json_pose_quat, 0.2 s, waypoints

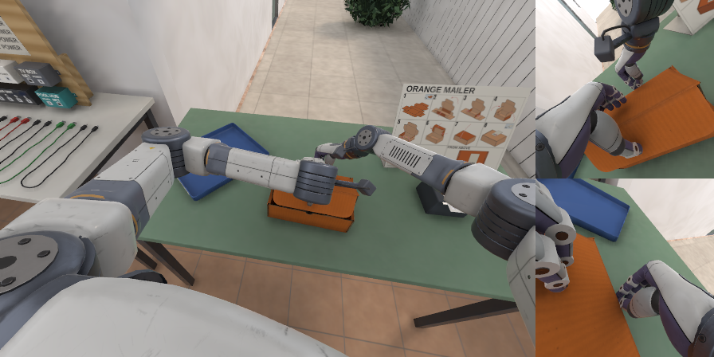R 646 68 845, -18 12 -98, 56 83 0, 0, tips 14 43 124, 22 52 126, 4 51 125, -12 51 121, -27 53 109. L 508 66 924, 13 3 -99, -96 -23 -14, 78, tips 15 1 124, 21 -92 125, 4 -91 125, -13 -92 121, -27 -93 108. Base. Head 24 51. Camera 119 31 1409, 58 25 -77, 40 -92 0
{"right": {"position": [0.646, 0.068, 0.845], "rotation": [0.101, -0.290, -0.951, -0.030], "gripper": 0.000, "thumb": [0.014, 0.043, 0.124], "index": [0.022, 0.052, 0.126], "middle": [0.004, 0.051, 0.125], "ring": [-0.012, 0.051, 0.121], "little": [-0.027, 0.053, 0.109]}, "left": {"position": [0.508, 0.066, 0.924], "rotation": [0.052, -0.784, 0.617, -0.044], "gripper": 0.078, "thumb": [0.015, 0.001, 0.124], "index": [0.021, -0.092, 0.125], "middle": [0.004, -0.091, 0.125], "ring": [-0.013, -0.092, 0.121], "little": [-0.027, -0.093, 0.108]}, "base": [0.000, 0.000, 0.000], "head": [0.413, 0.882]}

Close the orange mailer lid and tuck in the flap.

{"right": {"position": [0.648, 0.069, 0.844], "rotation": [0.100, -0.283, -0.953, -0.030], "thumb": [0.015, 0.044, 0.123], "index": [0.021, 0.050, 0.125], "middle": [0.004, 0.051, 0.124], "ring": [-0.012, 0.052, 0.121], "little": [-0.028, 0.054, 0.109]}, "left": {"position": [0.518, 0.071, 0.919], "rotation": [0.053, -0.805, 0.589, -0.042], "gripper": 0.062, "thumb": [0.015, -0.006, 0.124], "index": [0.021, -0.093, 0.125], "middle": [0.004, -0.091, 0.126]}, "head": [0.400, 0.884]}
